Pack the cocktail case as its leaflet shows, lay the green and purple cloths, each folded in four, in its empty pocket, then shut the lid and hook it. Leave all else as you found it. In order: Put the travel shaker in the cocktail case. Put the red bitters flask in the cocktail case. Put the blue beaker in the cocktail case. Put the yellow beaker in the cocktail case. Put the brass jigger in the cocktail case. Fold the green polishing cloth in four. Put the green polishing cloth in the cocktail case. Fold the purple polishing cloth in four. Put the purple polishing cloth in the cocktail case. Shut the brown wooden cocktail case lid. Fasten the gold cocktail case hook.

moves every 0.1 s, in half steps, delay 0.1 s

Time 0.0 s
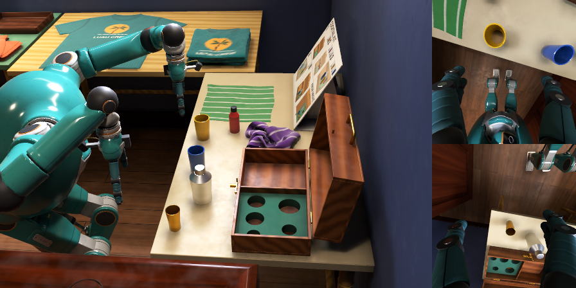C534 R424702507500600501489499599126t500425646i512574647m488574647e368677473 L457710621500600499511499401126t500575645i512426647m488426647e432681686

hold
B504501497
B514503490
B528506480
B541508470
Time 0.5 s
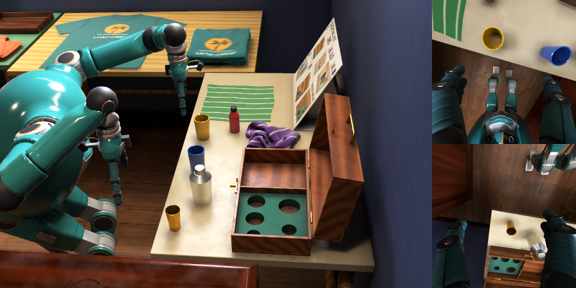C534 R425701506500600501491499600126t500425646i512574647m488574647e369677473 L460709620500600500509500400126t500575645i512426647m488426647e435681685

B552510463
B558511458
B560511457
B559510458
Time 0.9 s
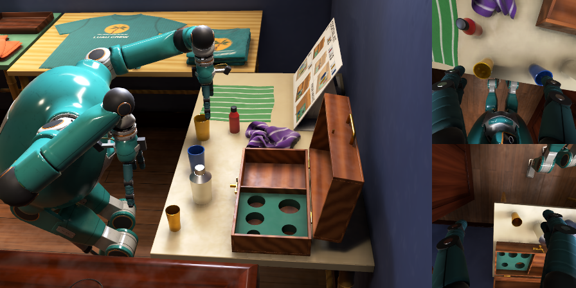C534 R436702504500600501502499600126t500425646i512574647m488574647e374677476 L484710613500600499498499400126t500575645i512426647m488426647e463681681

B554510461
B545509467
B534507475
B520504485
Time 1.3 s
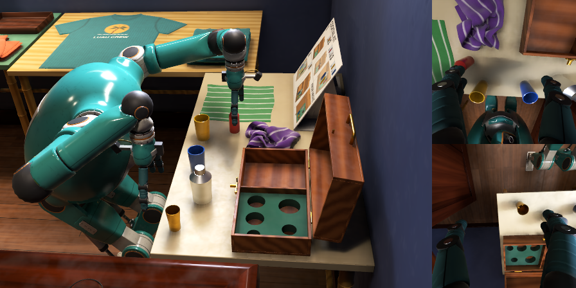C534 R446702499500600501513499599126t500425646i512574647m488574647e382677479 L506710603499600500487500401126t500575645i512426647m488426647e494681672

hold
hold
hold
hold
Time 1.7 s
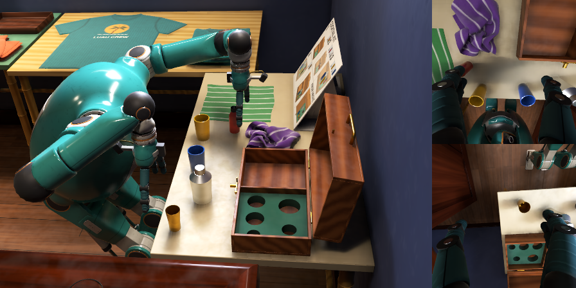C534 R446702499500600501515499599126t500425646i512574647m488574647e383677480 L507710601500600500485500401126t500575645i512426647m488426647e500681669

hold
hold
hold
hold
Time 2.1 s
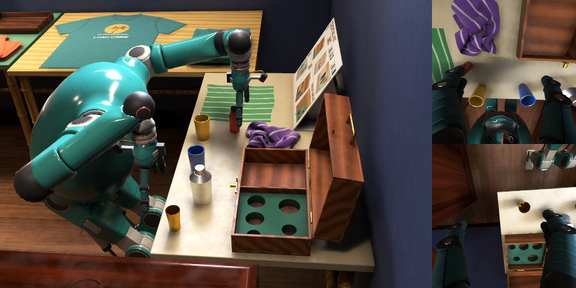C534 R446702499500600501515499599126t500425646i512574647m488574647e383677480 L508710601500600500485499401126t500575645i512426647m488426647e500681669

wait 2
R500502500
R500504500
R502506501503500500500e501506498
R500506503e502512497
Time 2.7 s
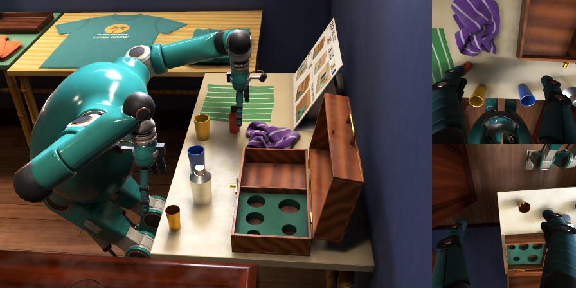C534 R447702499500600501515499599126t500425646i512574647m488574647e383677480 L508710601500600500485499401126t500575645i512426647m488426647e500681669

R500506503503500500500e502512497
R502508504503498500500e502510497
R503510502503498500500e502512497
R505510503504498498500e502514497
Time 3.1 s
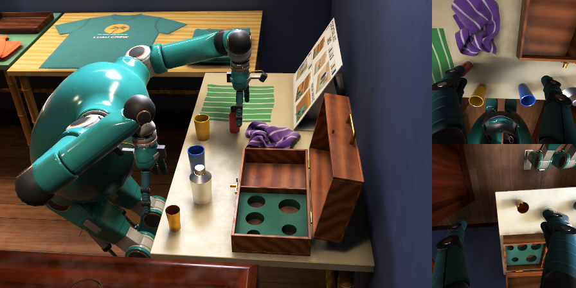C534 R447704499500600503514497599126t500425646i512574647m488574647e384680479 L508710601500600499485499401126t500575645i512426647m488426647e500681669

R504510505506500499500e505516496
R505512506506498499500e505514496
R505514506e508516496
R506514509506498499500e506520495
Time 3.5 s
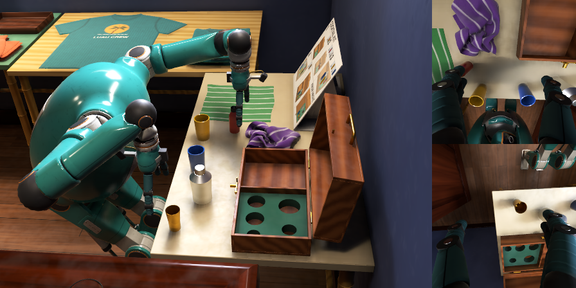C534 R448706501501600507513493599126t500425646i512574647m488574647e384683478 L508710601500600499485499401126t500575645i512426647m488426647e500681669

R508514510506498499500e511520495
R509516511506496499500e511520495
R511516512506496499500e513522495
R512514514507496497500e515520496
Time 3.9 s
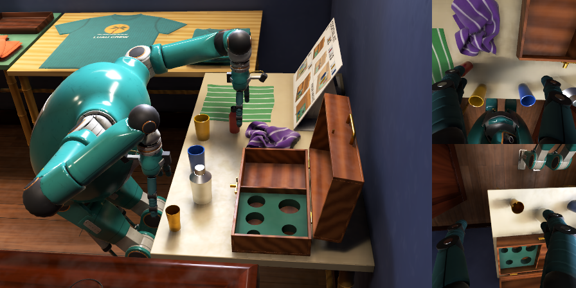C534 R450710503502599511511489599126t500425646i512574647m488574647e387687477 L508710601500600500485499401126t500575645i512426647m488426647e500681669

R512514514506494499500e515518496
R513516516506494499500e519520497
R516514519506494499500e522520496
R518514520506494499500e522520496
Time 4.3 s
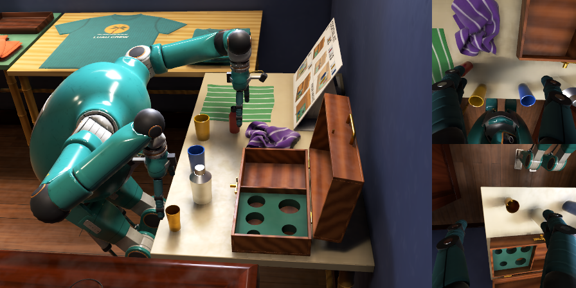C534 R453713506502599515507485599126t500425646i512574647m488574647e390691476 L508710601500600500485500401126t500575645i512426647m488426647e500681669

R517512521506492499500e527520497
R517512524506492499500e528518498
R517512524506492499500e530516499
R519510525506492499500e530516499
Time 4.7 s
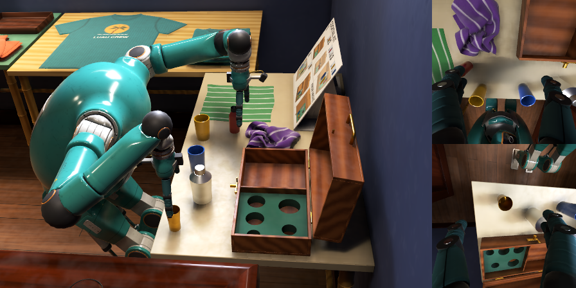C534 R456715511502598519501481598126t500425646i512574647m488574647e396695475 L508710601500600500485500401126t500575645i512426647m488426647e500681669

R521508526504490498500e530514499
R519508528503490500500e532510500
R519504528503490500500e533506501
R518504530501490498500e537502504
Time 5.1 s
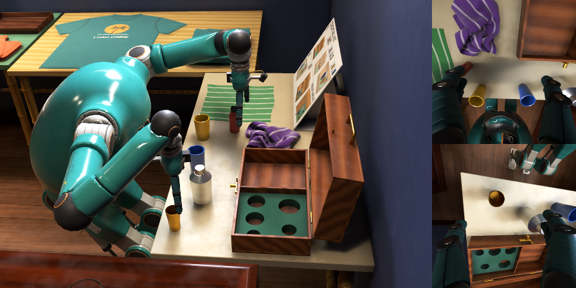C534 R461718517501598522494478597126t500425646i512574647m488574647e402698475 L508710601500600500485500401126t500575645i512426647m488426647e500681669

R518502530501490498500e537504504
R518502530500490500500e537502504
R518498530500490500500e540498506
R517496529498490499500e535496505
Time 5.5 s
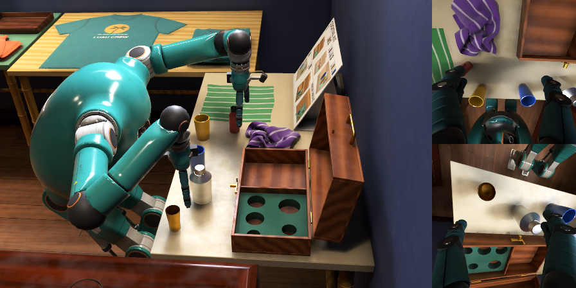C534 R465718524499598522486478597126t500425646i512574647m488574647e410698476 L508710601500600500485500401126t500575645i512426647m488426647e500681669

R514496529498490499500e531496505
R514496529498490499500e530490506
R512494528497490498500e531486507 Le499500502
R512494525496490499500e530484509
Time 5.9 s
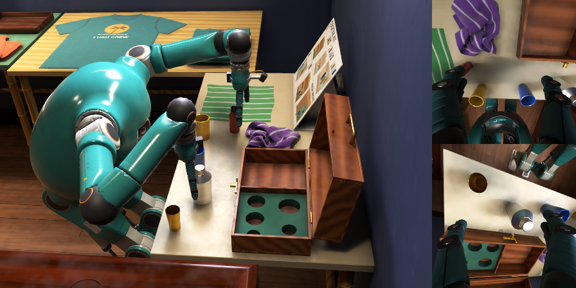C534 R468717530498598520478480596126t500425646i512574647m488574647e418696477 L508710601500600500485500401126t500575645i512426647m488426647e500681669

R510492524496492499500e528480509
R508490523497492498500e525480510
R507492522496492499500e521482508
R506492519494494498500e520478509
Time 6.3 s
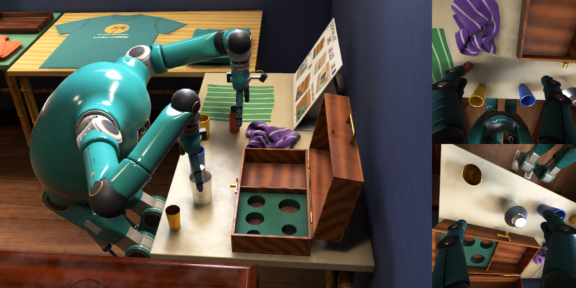C534 R470715535498599516472484595126t500425646i512574647m488574647e424692479 L508710601500600500485500401126t500575645i512426647m488426647e500681669

R505490518494494498500e517480507
R505490518494494498500e516476509
R504492515496494499500e511476508
R504492512496496499500e510480507
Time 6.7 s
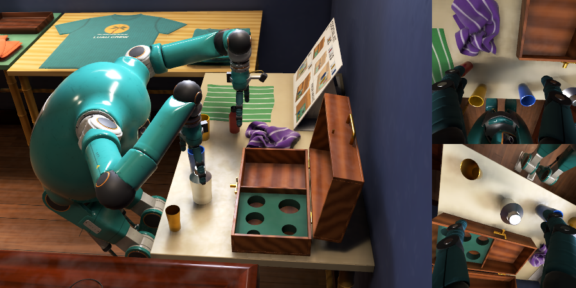C534 R472713539498599511467489594126t500425646i512574647m488574647e428687481 L508710601500600500485500401126t500575645i512426647m488426647e500681669

R502490511494496498500e508478506
R502490511494496498500e510480507
R500492510494498498500e507478507
R501494508496498499500e507482507
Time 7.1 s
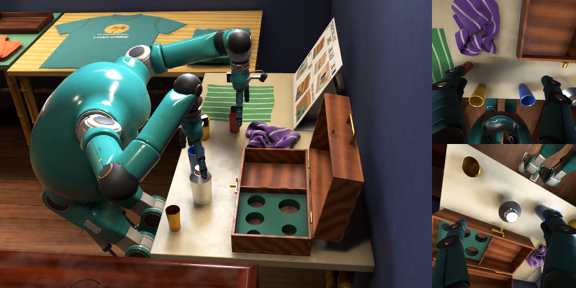C534 R472711541498600507464493593126t500425646i512574647m488574647e431683483 L508710601500600500485499401126t500575645i512426647m488426647e500681669

R500492507496498499500e504482505
R498492506496498499500e502484504
R499494504497498498500e499484504
R500494503497498498500e501486506
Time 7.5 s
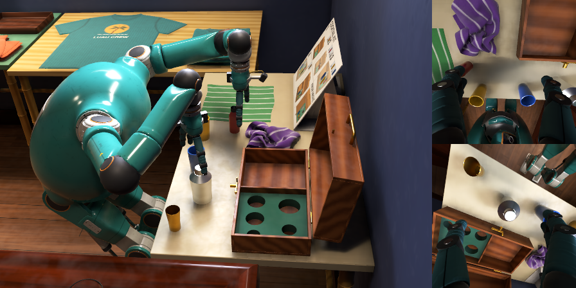C534 R472710543499600503463497593126t500425646i512574647m488574647e432679484 L508710601500600500485500401126t500575645i512426647m488426647e500681669

R500494503e500490503
R500496503497500500500e500488503
R499498502497500500500
R499498502498500499500
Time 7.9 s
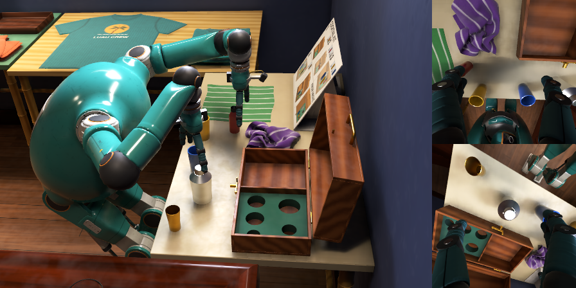C534 R472709543499600501462499593126t500425646i512574647m488574647e432676485 L508710601500600500485499401126t500575645i512426647m488426647e500681669

R499498502498500499500
hold
hold
hold
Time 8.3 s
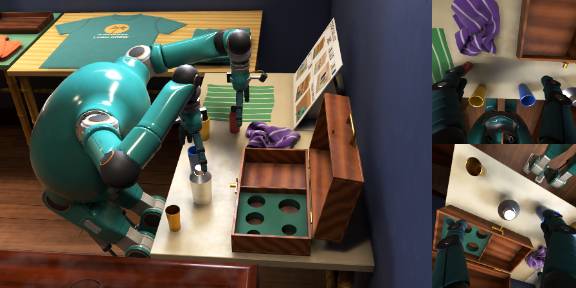C534 R472709543500600500462500593126t500425646i512574647m488574647e432676485 L508710601500600500485499401126t500575645i512426647m488426647e500681669

R504516508 L498500513500494500500t500492500i500509500m500509500e498492520
R508530513t500504500i500496500m500496500 L494500530500488500500t500488500i500512500m500512500e495480538
R507536517t500512500i500488500m500488500 L489500554500480500500t500489500i500511500m500511500e491472562
R509534516 L487502571500472500500t500491500i500511500m500511500e482462585
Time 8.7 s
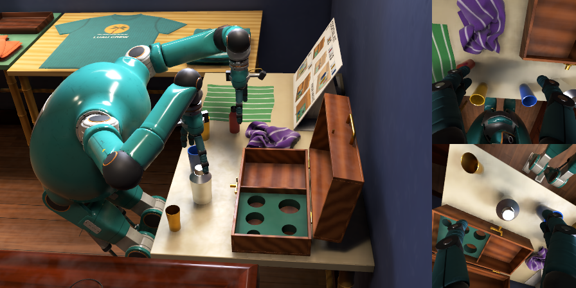C534 R473712545500600500462500593126t500426646i512572647m488572647e434676485 L507710604500600500489500401116t500568646i512434647m488434647e500679673

R505522511t500510499i500490499m500490499 L486502583500466500500t500493500i500511500m500511500e471454597
Rt500507500i500490500m500490500 L483502588499464502500t500494500i500511500m500511500e464458597
Rt500506500i500496500m500496500 L482500590499462502500t500494500i500511500m500511500
Rt500505500i500496500m500496500 L483500591500462500500t500494500i500511500m500511500
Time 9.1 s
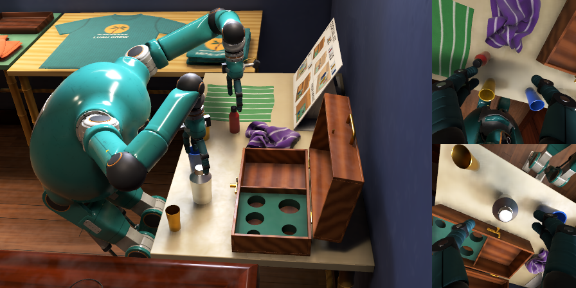C534 R474717547500600500462500593101t500440646i512558647m488558647e436678486 L505711621500600499513499401093t500557646i512448647m488448647e494670693

Rt500501501i500495500m500495500 L484502589502464501500t500493500i500511500m500511500
Rt500498500i500498500m500498500 L484502589502464501500t500492500i500511500m500511500
Rt500500499i500499500m500499500 L483502591502464501500t500491500i500512500m500512500
Rt500511500i500492500m500492500 L482502590502464501500t500491500i500512500m500512500
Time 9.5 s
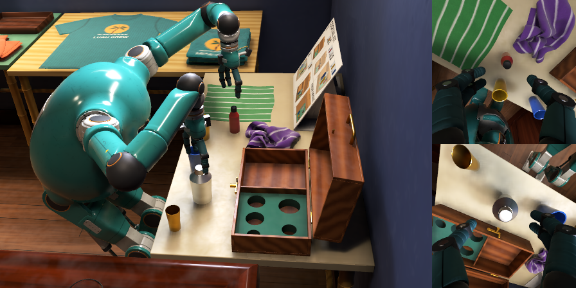C534 R474716547500600500462500593093t500442646i512553647m488553647e435678486 L501711642501600499543499410069t500548646i512462647m488462647e486670712

Rt500503500i500501500m500501500 L483502588500464503500t500491500i500505500m500505500e439500574
Ri500502500m500502500 L484502589500462500500t500490500i500506500m500506500
L484500589500462500500t500488499
L483502591502464501500t500499499i500502499m500502499
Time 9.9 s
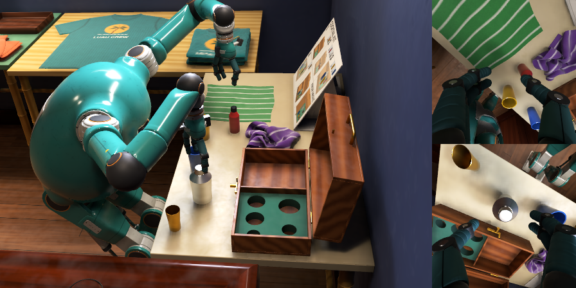C534 R474716547500600500462500593088t500447646i512552647m488552647e435678486 L498711659500600499563499423051t500538646i512470647m488470647e473671728

L484502589502464501500t500493498i500507498m500507498
L483502588502464501500t500496500i500501500m500501500
L482502590500464500500
L483502591500464500500t500499500i500499500m500499500
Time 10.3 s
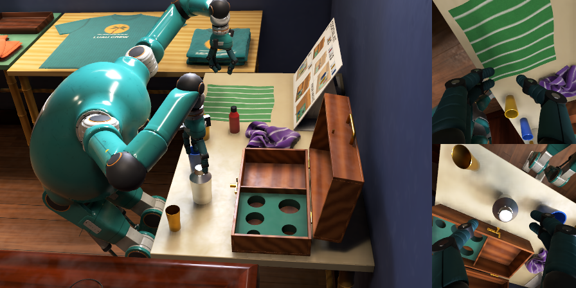C534 R474716547500600500462500593090t500446646i512553647m488553647e435678486 L494712681500600500584500445037t500529645i512476646m488476646e457673741

L483500591502464501500t500493499i500505499m500505499
L483502588502464501500t500498500i500499500m500499500
L485502585502464501500
L485502577502466501500
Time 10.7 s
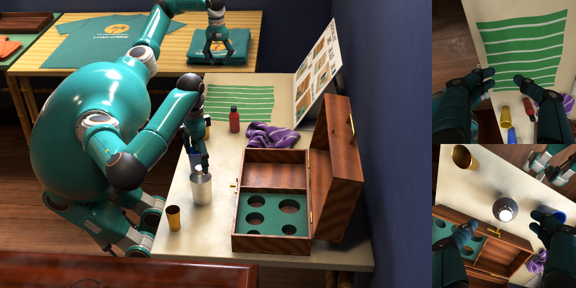C534 R474716547500600500462500593090t500446646i512553647m488553647e435678486 L491712700500600499595500470032t500526645i512476646m488476646e440675748

L488500560501476498500
L491500540501484498500e472508505
L498500520
hold
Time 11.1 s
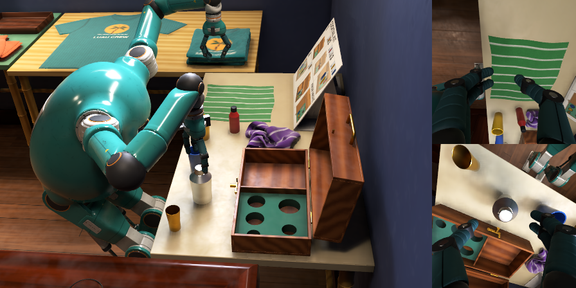C534 R474716547500600500462500593090t500446646i512553647m488553647e435678486 L489712712500600500599500486035t500527645i512474646m488474646e429676750

hold
hold
R500510503
R500522503
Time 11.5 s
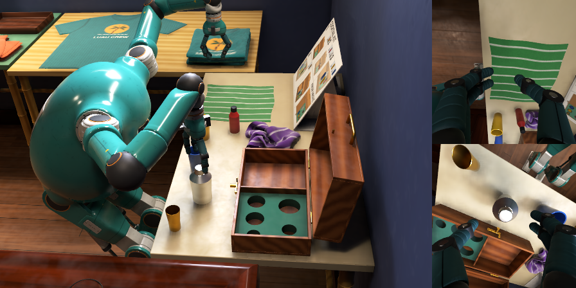C534 R474717547500600500462500593090t500446646i512553647m488553647e435678486 L489712712500600500599500486035t500527645i512474646m488474646e429676751

R500540503
R500554503
R500564503
R502562501
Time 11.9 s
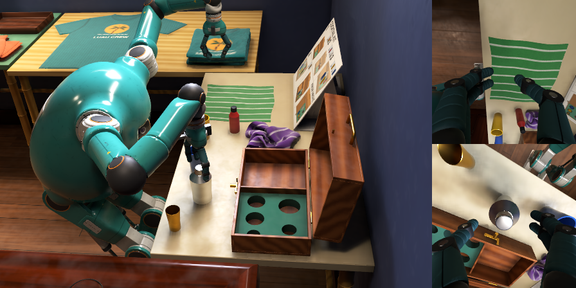C534 R474725548500600500462500593090t500446646i512553647m488553647e435680485 L489712712500600500599500486035t500527645i512474646m488474646e429676751

R500548500
R500530500
R500514500
hold
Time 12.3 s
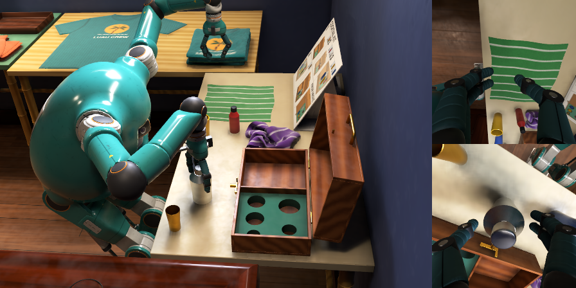C534 R474735548500600500462500593090t500446646i512553647m488553647e435684484 L489712712500600500599500486035t500527645i512474646m488474646e429676751

hold
Rt500505500i500496500m500496500
Rt500513500i500489500m500489500
Ri500488500m500488500
Ri500488500m500488500
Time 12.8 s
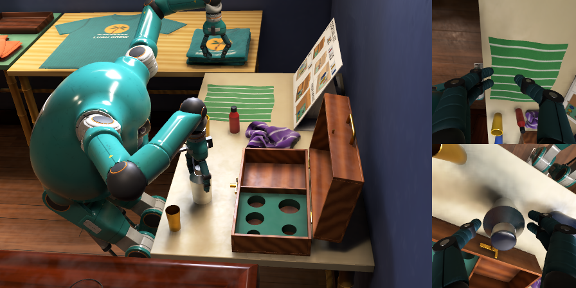C534 R474735548500600500462500593081t500451646i512549647m488549647e435684484 L489712712500600500599500486035t500527645i512474646m488474646e429676751

Rt500504500i500489500m500489500
Rt500503500i500495500m500495500
Rt500496500i500497500m500497500
Rt500503499i500494499m500494499
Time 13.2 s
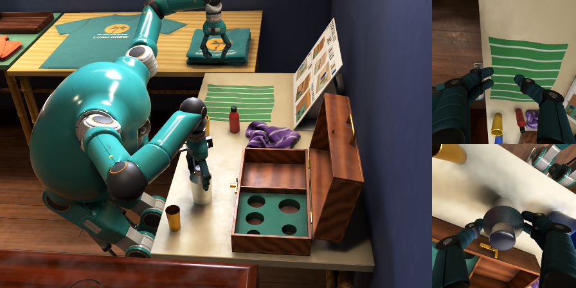C534 R474735548500600500462500593062t500458646i512537647m488537647e435684484 L489712712500600500599500486035t500527645i512474646m488474646e429676751

Rt500510498i500490498m500490498
Rt500516498i500488498m500488498
R500498500
R503484500t500517497i500487498m500487498e497488500
R507466497
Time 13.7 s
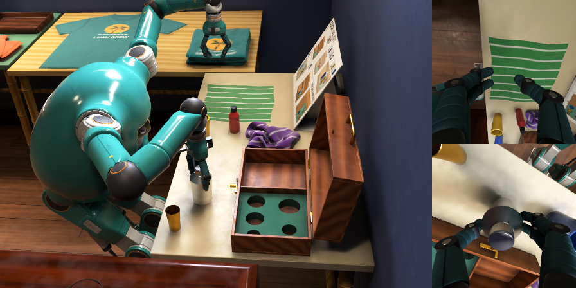C534 R474736548500600500462500593060t500458645i512535646m488535646e435684484 L489712712500600500599500486035t500527645i512474646m488474646e429676751

R517442493t500516498
R532424488
R549422483
R563430476
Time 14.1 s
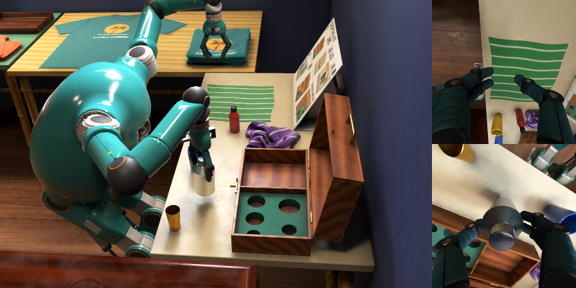C534 R478724546500600500462500593059t500458645i512535646m488535646e436680485 L489712712500600500599500486035t500527645i512474646m488474646e429676751

R578450472
R589470467500500500500e534492521
R596488464e534490524
R601496463e537488528
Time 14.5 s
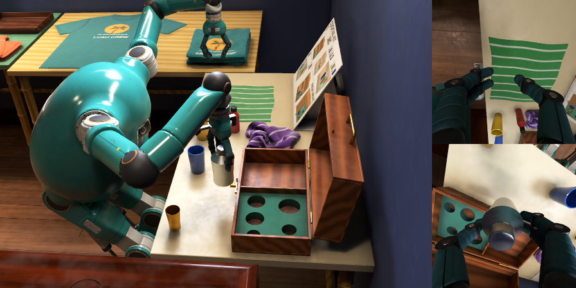C534 R494713540499600501462499593059t500458645i512535646m488535646e444679490 L489712712500600500599500486035t500527645i512474646m488474646e429676751

R604500463e542488534
R605500461e547490540
R603500460
R601502463
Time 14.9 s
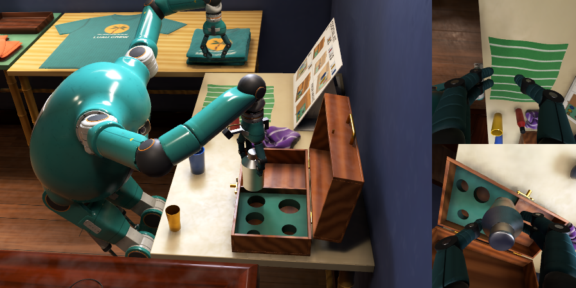C534 R513713533499600500462499593059t500458645i512535646m488535646e453676497 L489712712500600500599500486035t500527645i512474646m488474646e429676750

R589510467
R572522474
R546538483
R523548492
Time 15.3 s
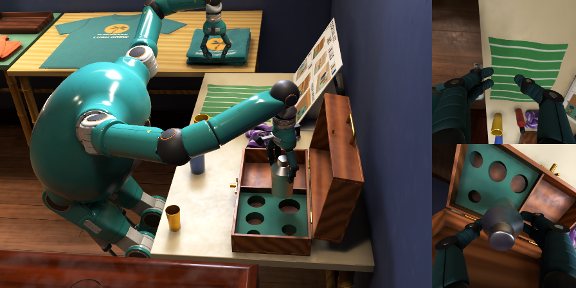C534 R534715524499600500462499593059t500458645i512535646m488535646e464677508 L489712712500600500599500486035t500527645i512474646m488474646e429676751

R509542497
R503528500
R500514500500500500500
hold
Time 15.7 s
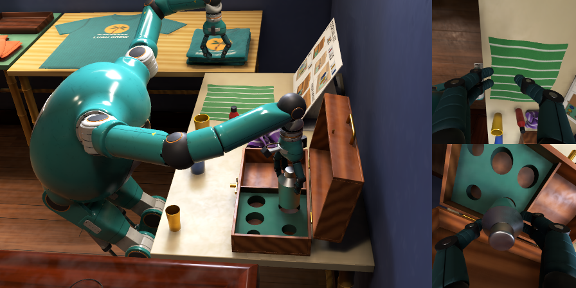C534 R537723523500600500462500593059t500458645i512535646m488535646e466681508 L489712712500600500599500486035t500527645i512474646m488474646e429676750

hold
hold
R500500503t500515498i500486498m500486498
R500502503
R501506506
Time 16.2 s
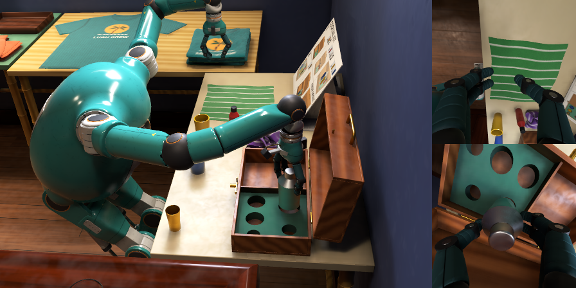C534 R537724523500600500462500593059t500458645i512535647m488534647e466682508 L489712712500600500599500486035t500527645i512474646m488474646e429676751

R502508504
R502510504
R500510503
R500510503
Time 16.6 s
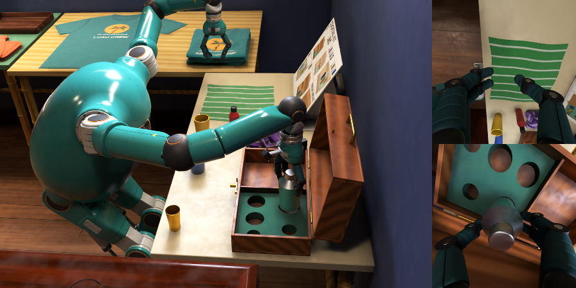C534 R538726524500600500462500593059t500458645i512534647m488534647e466682508 L489712712500600500599500486035t500527645i512474646m488474646e429676751

R500510500
R500512500
R500510500
R500510500
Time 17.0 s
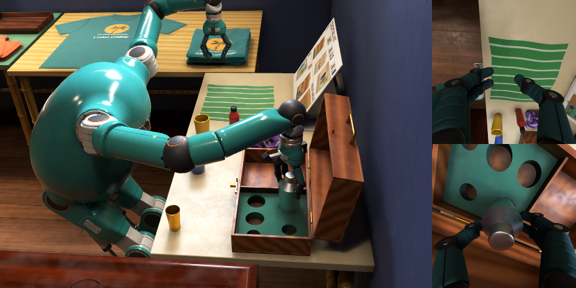C534 R538728524500600500462500593059t500458645i512534647m488534647e466684508 L489712712500600500599500486035t500527645i512474646m488474646e429676751

R500510500
R500512500
R500512500
R500510500
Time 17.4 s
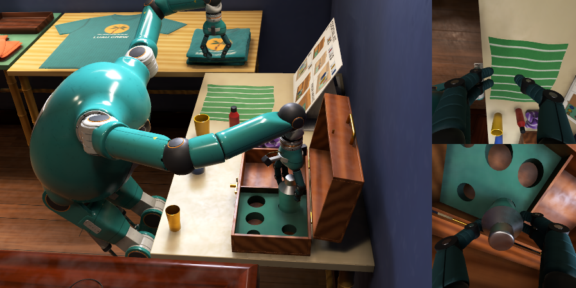C534 R538731524500600500462500593059t500458645i512534647m488534647e466685507 L489712712500600500599500486035t500527645i512474646m488474646e429676751

R500510500
R500510500
R500510500
R500510500
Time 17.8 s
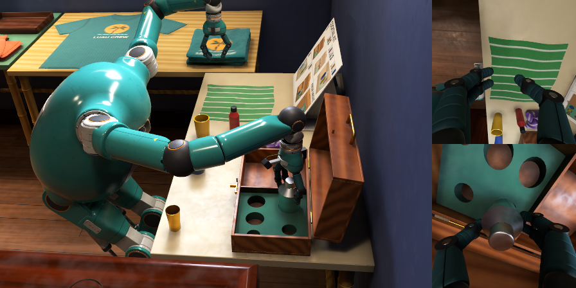C534 R538733524500600500462500593059t500458645i512534647m488534647e466686507 L489712712500600500599500486035t500527645i512474646m488474646e429676751

R500510500
R501510498
hold
R500500500
hold
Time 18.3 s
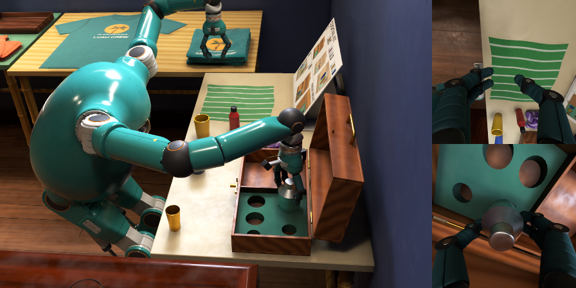C534 R538734525500600500462500593059t500458645i512534647m488534647e466687506 L489712712500600500599500486035t500527645i512474646m488474646e429676751

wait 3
Rt500510499i500491499m500491499
Rt500502500i500498500m500498500
Rt500499500i500501500m500501500
Rt500498500i500502500m500502500
Rt500497500i500503500m500503500
Rt500495500i500507500m500507500
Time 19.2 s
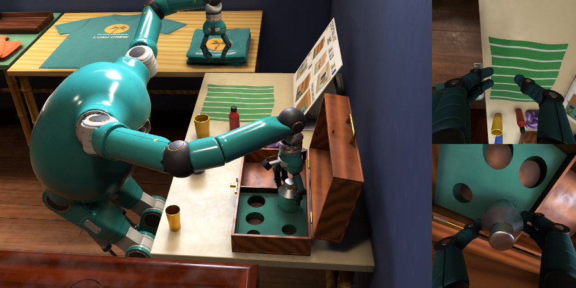C534 R538734525500600500462500593063t500456645i512536647m488536647e466686506 L489712712500600500599500486035t500527645i512474646m488474646e429676751

Rt500494500i500510500m500510500
Rt500498500
hold
hold
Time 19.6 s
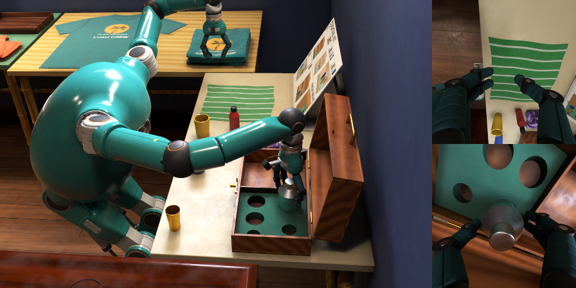C534 R538734524500600500462500593077t500451645i512545647m488545647e466686506 L489712712500600500599500486035t500527645i512474646m488474646e429676750

R500496500t500501500
R500480500
R500460500
R499434504
